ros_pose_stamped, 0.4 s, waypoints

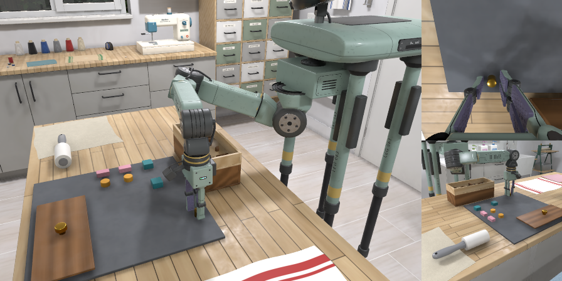R 632 186 33, 0 0 -100, 0 -100 0, 32. Base. Camera 871 841 585, -35 -82 -45, -92 39 0
pose: {position: {x: 0.6315, y: 0.1859, z: 0.0332}, orientation: {x: 1.000, y: 0.002, z: 0.001, w: 0.002}}
gripper: {position: 0.0322}
base: {forward: 0.0000, left: 0.0000, turn_left: 0.000}

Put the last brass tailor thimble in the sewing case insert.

pose: {position: {x: 0.6314, y: 0.1864, z: 0.0328}, orientation: {x: 1.000, y: 0.002, z: 0.002, w: 0.001}}
gripper: {position: 0.0102}
base: {forward: -0.0002, left: 0.0001, turn_left: 0.000}
